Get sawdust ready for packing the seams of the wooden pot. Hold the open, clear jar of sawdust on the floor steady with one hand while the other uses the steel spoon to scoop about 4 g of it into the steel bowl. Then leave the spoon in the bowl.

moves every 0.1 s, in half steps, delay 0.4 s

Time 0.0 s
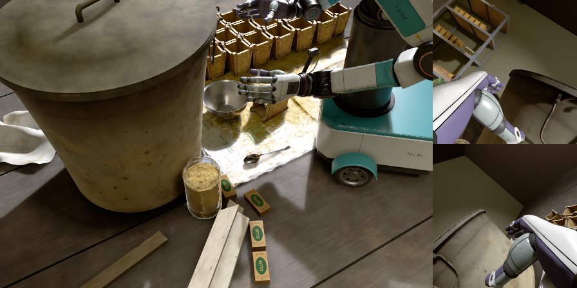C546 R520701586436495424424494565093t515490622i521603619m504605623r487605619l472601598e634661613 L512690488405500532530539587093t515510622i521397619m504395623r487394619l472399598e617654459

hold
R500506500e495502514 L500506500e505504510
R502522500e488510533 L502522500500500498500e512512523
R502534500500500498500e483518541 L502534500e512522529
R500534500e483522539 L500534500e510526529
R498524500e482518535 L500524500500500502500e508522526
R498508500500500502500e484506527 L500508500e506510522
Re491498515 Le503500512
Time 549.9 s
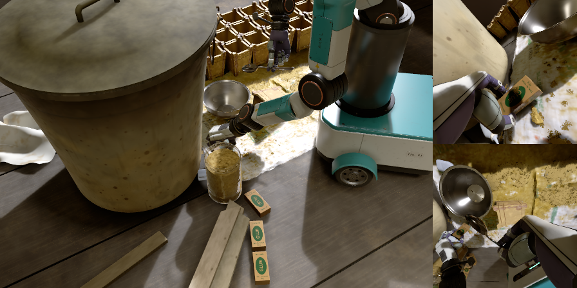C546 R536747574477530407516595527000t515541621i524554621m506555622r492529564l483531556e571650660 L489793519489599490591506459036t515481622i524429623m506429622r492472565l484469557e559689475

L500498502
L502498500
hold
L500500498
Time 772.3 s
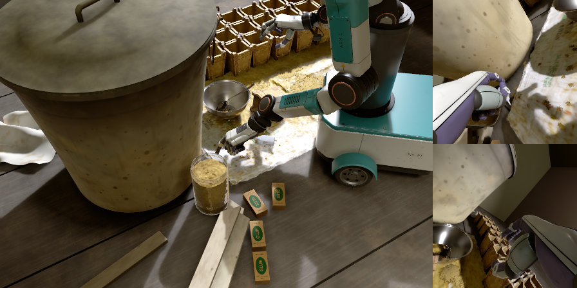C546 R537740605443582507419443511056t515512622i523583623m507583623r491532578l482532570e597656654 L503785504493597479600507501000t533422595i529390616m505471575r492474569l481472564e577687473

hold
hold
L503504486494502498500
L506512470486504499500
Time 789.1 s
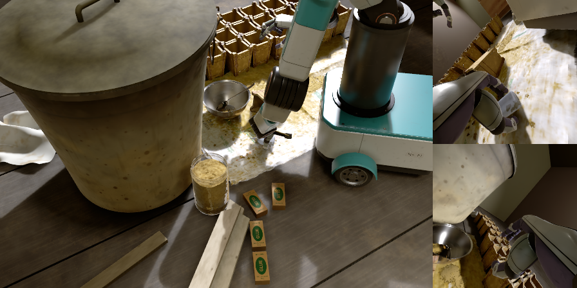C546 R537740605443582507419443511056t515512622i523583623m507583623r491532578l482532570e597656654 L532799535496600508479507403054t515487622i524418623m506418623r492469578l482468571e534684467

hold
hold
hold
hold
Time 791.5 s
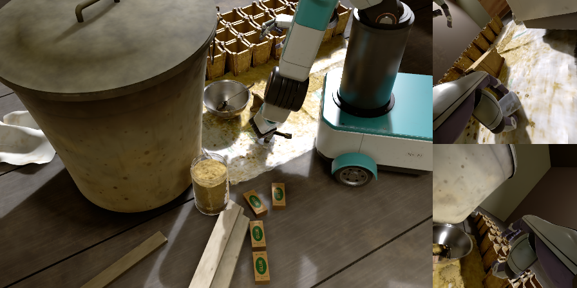C546 R537740605443582507419443511056t515512622i523583623m507583623r491532578l482532570e597656654 L532799535496600508479507403045t515483622i524423623m506423623r492469578l482468571e534684467

Lt501495498i499507499m500507499l502501496
Lr500501496l502501496
Lr500501496l501501496
hold
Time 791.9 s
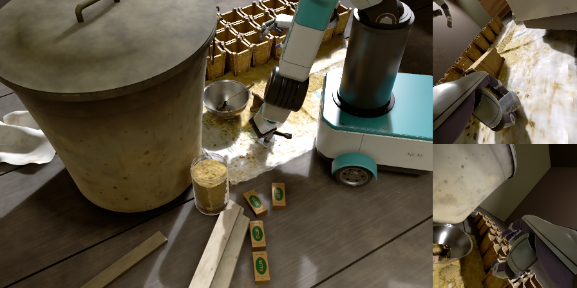C546 R537740605443582507419443511056t515512622i523583623m507583623r491532578l482532570e597656654 L532799535496600508479507403036t515479623i524428623m507428623r492469578l482468570e534684467

Lr500501496l501500497
hold
hold
Lr500500497
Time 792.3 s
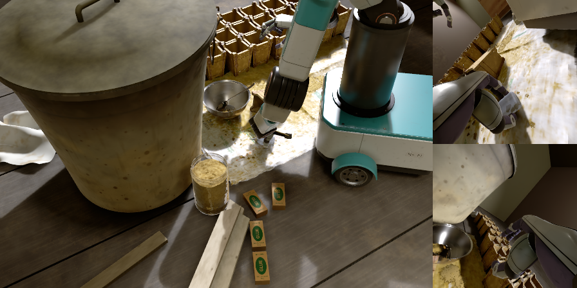C546 R537740605443582507419443511056t515512622i523583623m507583623r491532578l482532570e597656654 L532799535496600508479507403035t515481622i523431623m507431623r492470574l483469565e534684467

hold
hold
L496484500500498500500
L494468498500496500500
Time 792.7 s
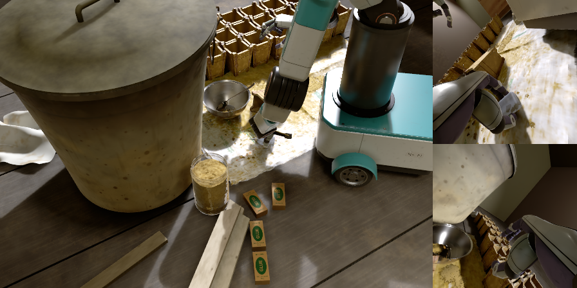C546 R537740605443582507419443511056t515512622i523583623m507583623r491532578l482532570e597656654 L532799535496600508479507403035t515481622i523431623m507431623r492471571l483469562e534684467

L490460497500494500500
L486462495500490500500
L477474494502480500500
L469488490504470500500
L465498488504466502500
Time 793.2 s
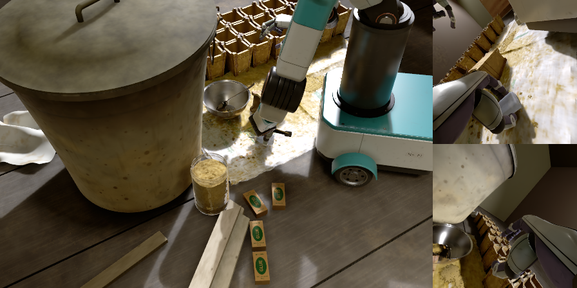C546 R537740605443582507419443511056t515512622i523583623m507583623r491532578l482532570e597656654 L531795535496600507480507402035t515481622i523431623m507431623r492471569l483469561e531682464

L463500487502464502500
L463500487502464502500
L461498487502464504500
L461498487502464504500
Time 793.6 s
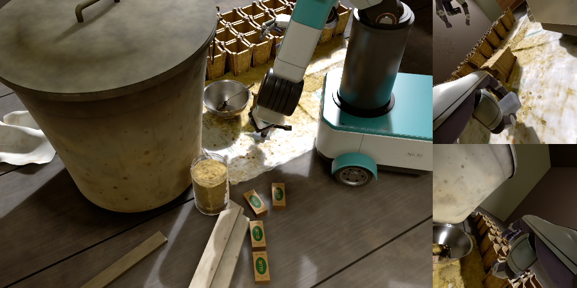C546 R537740605443582507419443511056t515512622i523583623m507583623r491532578l482532570e597656654 L527790533495600508495508400035t515481622i523431623m507431623r492471569l483469561e531679458

L461500487504464502500
L461500487504462502500
L463498489502462502500
L461498487502464504500
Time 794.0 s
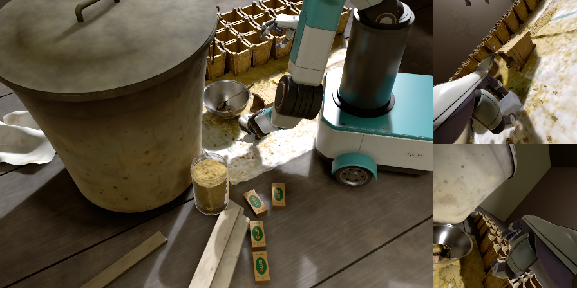C546 R537740605443582507419443511056t515512622i523583623m507583623r491532578l482532570e597656654 L518790531492599508522510403035t515481622i523431623m507431623r492471569l483469561e542681455

L461498489502464504500
L463500489502464502500
L461500489502464502500
L463500487502464502500e548514551
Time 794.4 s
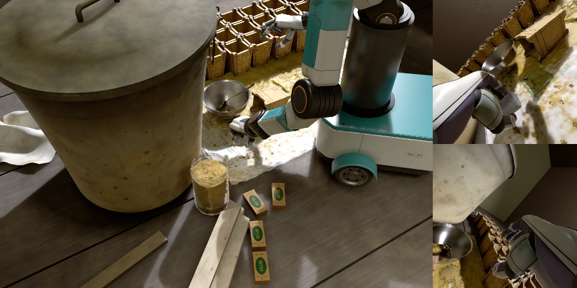C546 R537740605443582507419443511056t515512622i523583623m507583623r491532578l482532570e597656654 L509790528489599507548512413035t515481622i523431623m507431623r492471569l483469561e552684458

L463498489502464504500e544514559
L465504488502468504500e530512562
L467512490502476502500e517512565
L475518494500484500500
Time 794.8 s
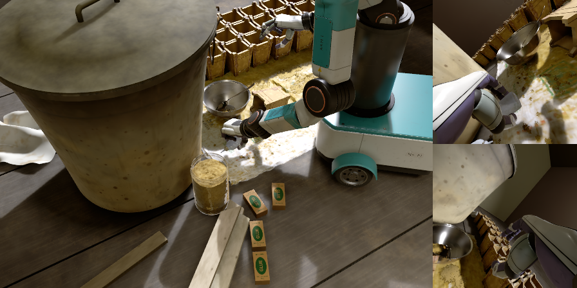C546 R537740605443582507419443511056t515512622i523583623m507583623r491532578l482532570e597656654 L500790525485599506570514430035t515481622i523431623m507431623r492471569l483469561e561686464

L480522497500490502500
L484524499500494502500
L490524499500496500500
L492518499
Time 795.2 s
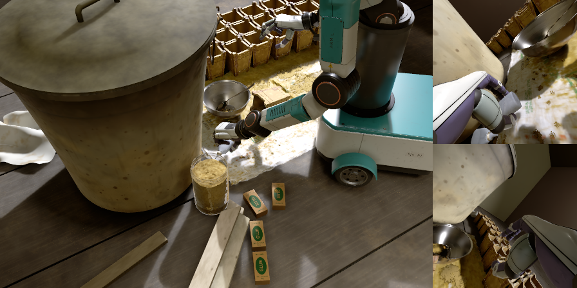C546 R537740605443582507419443511056t515512622i523583623m507583623r491532578l482532570e597656654 L493792522483598504584517448035t515481622i523431623m507431623r492471569l483469561e568689477

L496514500498498500500
hold
L502502500500500500500
hold
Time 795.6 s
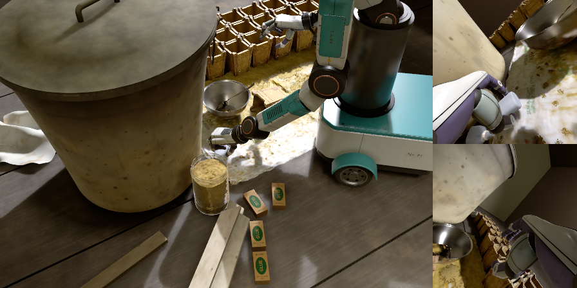C546 R537740605443582507419443511056t515512622i523583623m507583623r491532578l482532570e597656654 L489797521482598503587517453035t515481622i523431623m507431623r492471569l483469561e565691489

L500502498
L500502498
hold
hold
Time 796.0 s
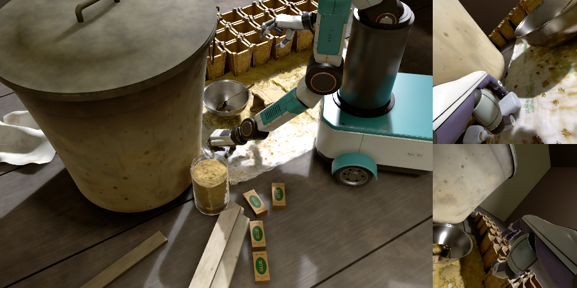C546 R537740605443582507419443511056t515512622i523583623m507583623r491532578l482532570e597656654 L489798521482598503587517454035t514481621i523432623m507431623r492471569l483469561e563691493

hold
hold
hold
hold
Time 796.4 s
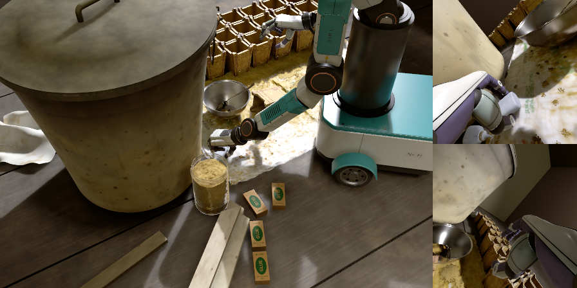C546 R538740605443582507419443511056t515512622i523583623m507583623r491532578l482532570e597656654 L489799522483598503587517454035t514481621i523432623m507431623r492471569l483469561e563691493

hold
hold
hold
hold
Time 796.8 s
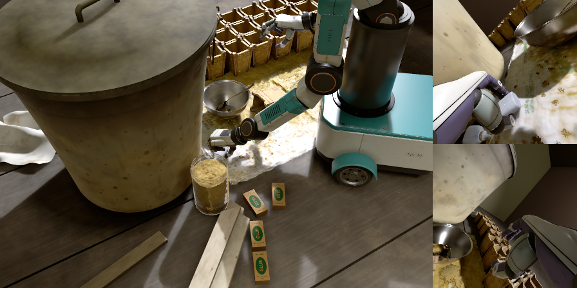C546 R538740605443582507419443511056t515512622i523583623m507583623r491532578l482532570e597656654 L489799522483598503587517454035t514481621i523432623m507431623r492471569l483469561e563691492

hold
hold
hold
hold
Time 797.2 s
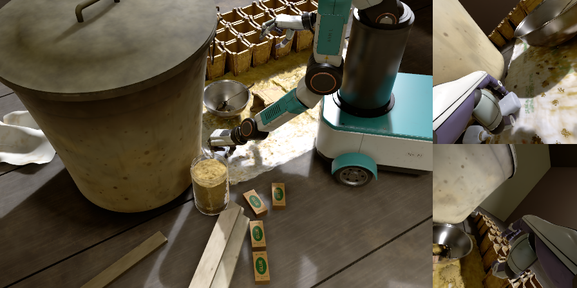C546 R537740605443582507419443511056t515512622i523583623m507583623r491532578l482532570e597656654 L489799522483598503587517454035t514481621i523432623m507431623r492471569l483469561e563691492

hold
hold
hold
hold
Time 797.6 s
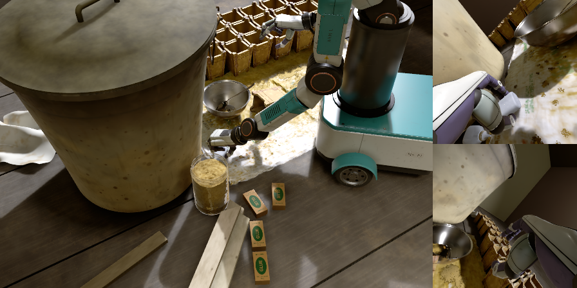C546 R537740605443582507419443511056t515512622i523583623m507583623r491532578l482532570e597656654 L489799522483598503587517454035t514481621i523432623m507431623r492471569l483469561e563691492

hold
hold
hold
hold
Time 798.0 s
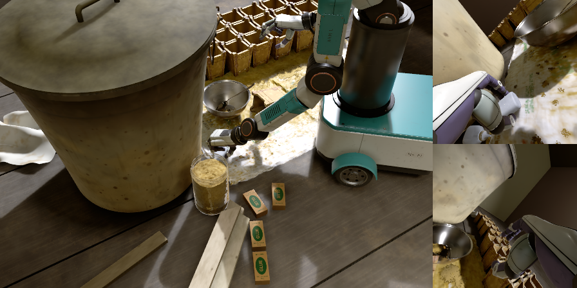C546 R537740605443582507419443511056t515512622i523583623m507583623r491532578l482532570e597656654 L489799522483598503587517454035t514481621i523432623m507431623r492471569l483469561e563691492

hold
hold
hold
hold
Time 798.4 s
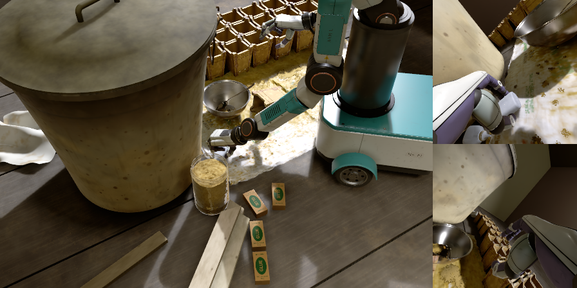C546 R537740605443582507419443511056t515512622i523583623m507583623r491532578l482532570e597656654 L489799522483598503587517454035t514481621i523432623m507431623r492471569l483469561e563691492

hold
hold
hold
hold
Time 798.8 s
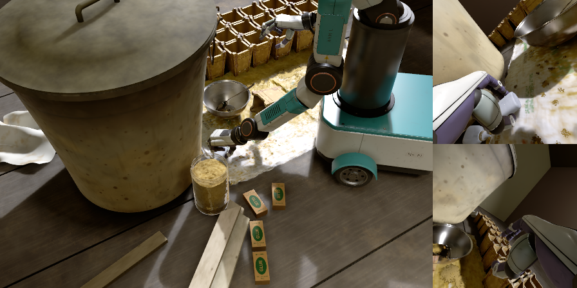C546 R537740605443582507419443511056t515512622i523583623m507583623r491532578l482532570e597656654 L489799522483598503587517454035t514481621i523432623m507431623r492471569l483469561e563691492

hold
hold
hold
hold
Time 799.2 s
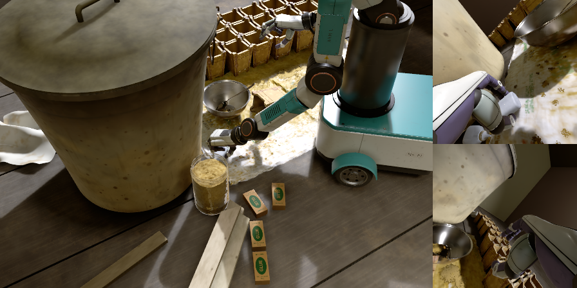C546 R537740605443582507419443511056t515512622i523583623m507583623r491532578l482532570e597656654 L489799522483598503587517454035t514481621i523432623m507431623r492471569l483469561e563691492

hold
hold
hold
hold
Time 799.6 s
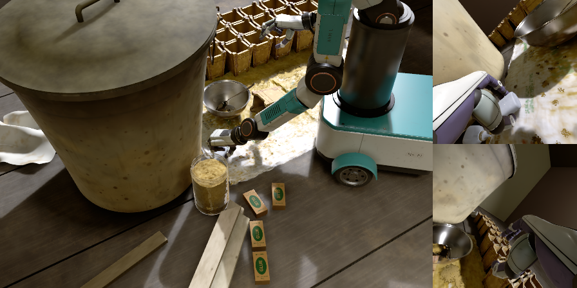C546 R537740605443582507419443511056t515512622i523583623m507583623r491532578l482532570e597656654 L489799522483598503587517454035t514481621i523432623m507431623r492471569l483469561e563691492

hold
hold
hold
hold
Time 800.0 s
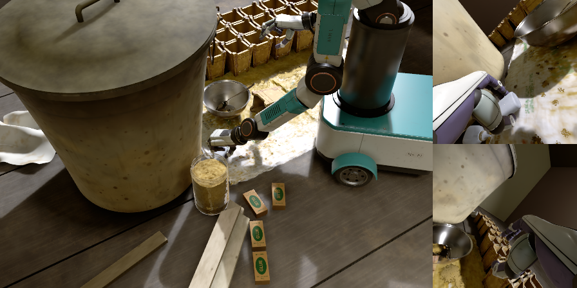C546 R537740605443582507419443511056t515512622i523583623m507583623r491532578l482532570e597656654 L489799522483598503587517454035t514481621i523432623m507431623r492471569l483469561e563691492

hold
hold
hold
hold
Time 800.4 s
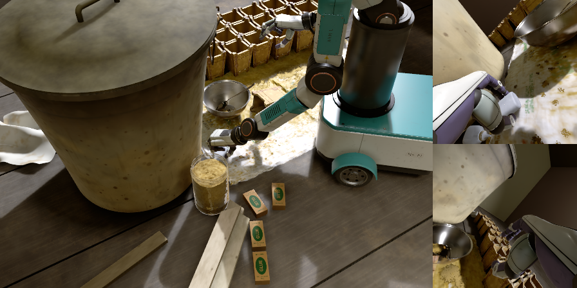C546 R537740605443582507419443511056t515512622i523583623m507583623r491532578l482532570e597656654 L489799522483598503587517454035t514481621i523432623m507431623r492471569l483469561e563691492

hold
hold
hold
hold
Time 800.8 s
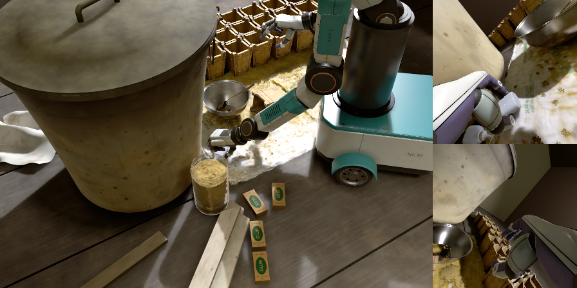C546 R537740605443582507419443511056t515512622i523583623m507583623r491532578l482532570e597656654 L489799522483598503587517454035t514481621i523432623m507431623r492471569l483469561e563691492

hold
hold
hold
hold
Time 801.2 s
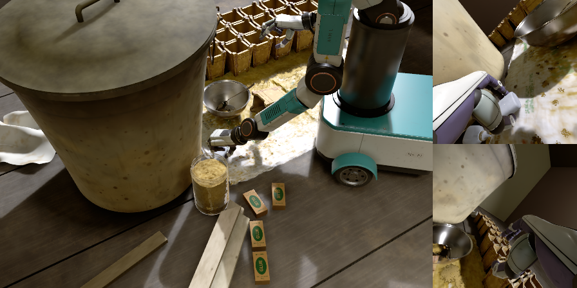C546 R537740605443582507419443511056t515512622i523583623m507583623r491532578l482532570e597656654 L489799522483598503587517454035t514481621i523432623m507431623r492471569l483469561e563691492

hold
hold
hold
hold
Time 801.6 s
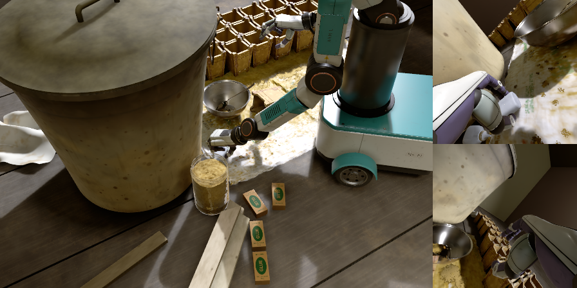C546 R537740605443582507419443511056t515512622i523583623m507583623r491532578l482532570e597656654 L489799522483598503587517454035t514481621i523432623m507431623r492471569l483469561e563691492

hold
hold
L500500500500500500500
hold
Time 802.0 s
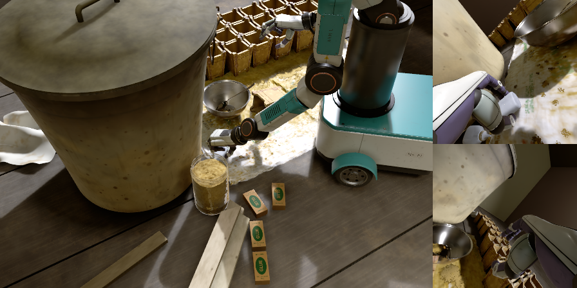C546 R537740605443582507419443511056t515512622i523583623m507583623r491532578l482532570e597656654 L489799522483598503587517454035t514481621i523432623m507431623r492471569l483469561e563691492

hold
hold
L500500500500500500500
hold
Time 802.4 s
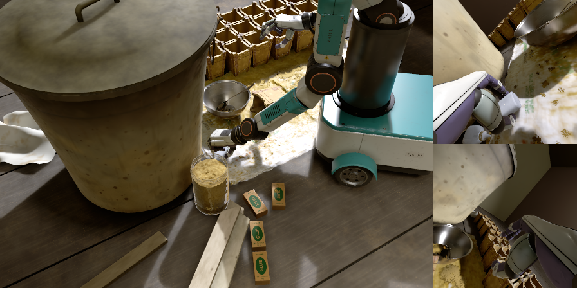C546 R537740605443582507419443511056t515512622i523583623m507583623r491532578l482532570e597656654 L489799522483598503587517454035t514481621i523432623m507431623r492471569l483469561e563691492

hold
hold
hold
Lt502494500i500502500m500502499r499499499
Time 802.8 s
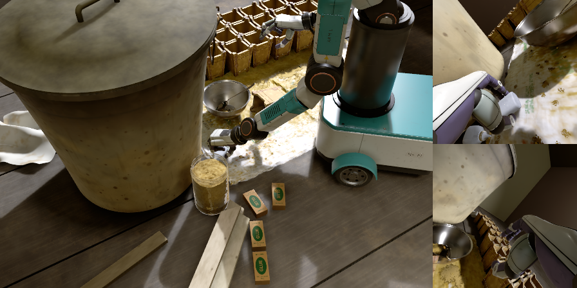C546 R537740605443582507419443511056t515512622i523583623m507583623r491532578l482532570e597656654 L489799522483599502587516454035t514481621i523432623m507431623r492471569l483469561e563691492

Lt501497500i500497500m500497499r499499502l500500503
Lt501501500i500492500m500492500r500500505l499498508
Lt501502500i500491500m500491500r500500505
Li500493500r500499503l499499506
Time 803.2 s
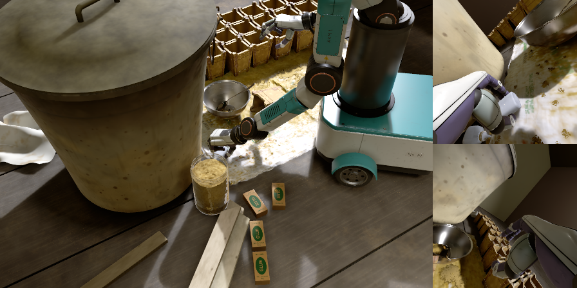C546 R537740605443582507419443511056t515512622i523583623m507583623r491532578l482532570e597656655 L488799522483599502587516454035t514481621i523432623m507431623r492471569l483469561e563691492

Lt502503501r500499502
Li500499500r500499502
hold
Lt503503501
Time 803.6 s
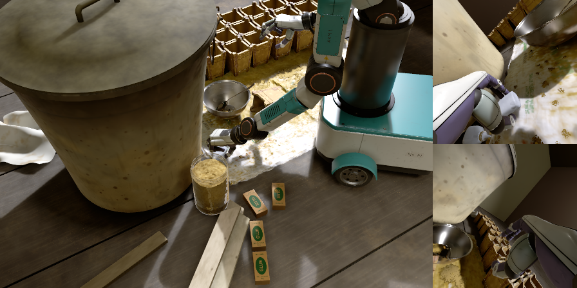C546 R537740605443582507419443511056t515512622i523583623m507583623r491532578l482532570e597656654 L488799522483599502587516454042t514482621i523425623m507424623r492471575l482468567e563691492

hold
hold
hold
hold
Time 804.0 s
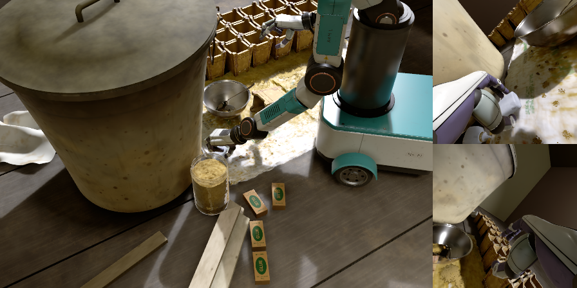C546 R537740605443582507419443511056t515512622i523583623m507583623r491532578l482532570e597656654 L488798522483599502587516454046t514482622i523421623m507421623r492469577l481468570e563691492

Lt503503500
hold
hold
Lt503504501
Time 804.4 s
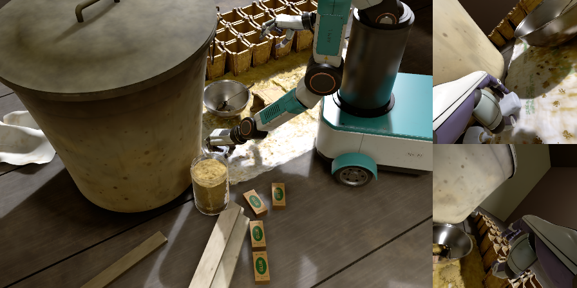C546 R537740605443582507419443511056t515512622i523583623m507583623r491532578l482532570e597656654 L488798522483599502587516454047t514483622i523421623m507421623r492469578l482468570e563691492

hold
hold
hold
hold
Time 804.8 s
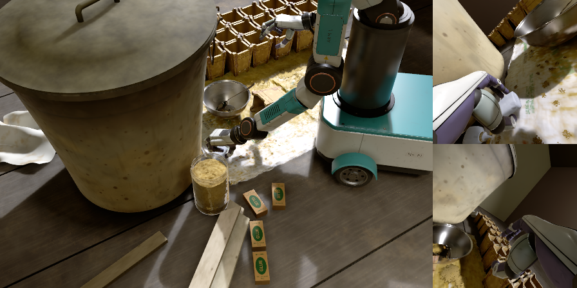C546 R537740605443582507419443511056t515512622i523583623m507583623r491532578l482532570e597656654 L488798522483599502587516454047t515483622i523421623m507421623r492469578l482468570e563691492

L504488496
L506474494502500502500
L506466494502500502500t499499500
L510466495500500498500t498498499
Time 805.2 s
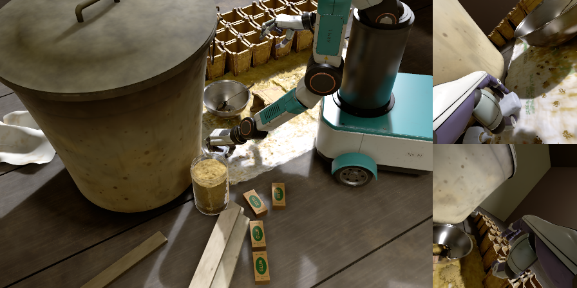C546 R537740605443582507419443511056t515512622i523583623m507583623r491532578l482532570e597656654 L488798522483599502587516454047t515483622i523421623m507421623r492469578l482468570e563691492

L523476488495500490500t498497499
L541490481491498485500
L548498476491498481500
L549500478490500479500e482484443
